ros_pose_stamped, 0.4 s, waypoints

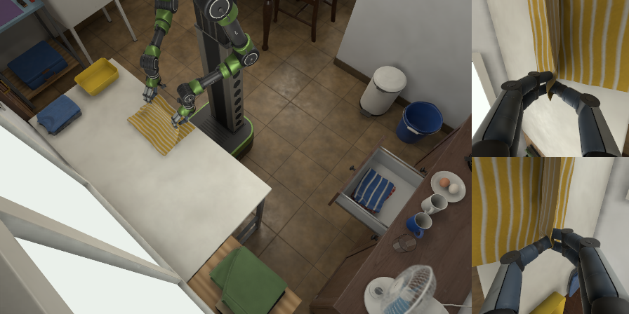R 357 -93 348, 65 18 -74, 71 20 68, 0, tips 0 -3 141, 12 5 144, -12 6 145. L 358 137 349, 66 -17 -73, -71 18 -68, 0, tips 0 2 140, 12 -5 144, -12 -6 145. Base. Camera 740 1008 1827, -28 -31 -91, -69 72 -3
right_pose: {position: {x: 0.3565, y: -0.0934, z: 0.3480}, orientation: {x: 0.564, y: 0.742, z: 0.288, w: 0.221}}
right_gripper: {position: 0.0000}
right_thumb: {thumb_x: 0.0000, thumb_y: -0.0035, thumb_z: 0.1413}
right_index: {index_x: 0.0115, index_y: 0.0054, index_z: 0.1442}
right_middle: {middle_x: -0.0115, middle_y: 0.0058, middle_z: 0.1447}
left_pose: {position: {x: 0.3582, y: 0.1370, z: 0.3485}, orientation: {x: -0.570, y: 0.736, z: -0.289, w: 0.224}}
left_gripper: {position: 0.0000}
left_thumb: {thumb_x: 0.0000, thumb_y: 0.0019, thumb_z: 0.1405}
left_index: {index_x: 0.0115, index_y: -0.0048, index_z: 0.1443}
left_middle: {middle_x: -0.0115, middle_y: -0.0061, middle_z: 0.1448}
base: {forward: 0.0000, left: 0.0000, turn_left: 0.000}

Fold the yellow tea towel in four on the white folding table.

right_pose: {position: {x: 0.3152, y: -0.0952, z: 0.3147}, orientation: {x: 0.560, y: 0.737, z: 0.301, w: 0.230}}
right_thumb: {thumb_x: 0.0000, thumb_y: 0.0127, thumb_z: 0.1324}
right_index: {index_x: 0.0115, index_y: -0.0088, index_z: 0.1371}
right_middle: {middle_x: -0.0115, middle_y: -0.0088, middle_z: 0.1374}
left_pose: {position: {x: 0.3169, y: 0.1354, z: 0.3147}, orientation: {x: -0.568, y: 0.731, z: -0.299, w: 0.232}}
left_thumb: {thumb_x: 0.0000, thumb_y: -0.0126, thumb_z: 0.1320}
left_index: {index_x: 0.0115, index_y: 0.0082, index_z: 0.1372}
left_middle: {middle_x: -0.0115, middle_y: 0.0099, middle_z: 0.1367}
base: {forward: -0.0002, left: -0.0001, turn_left: 0.000}
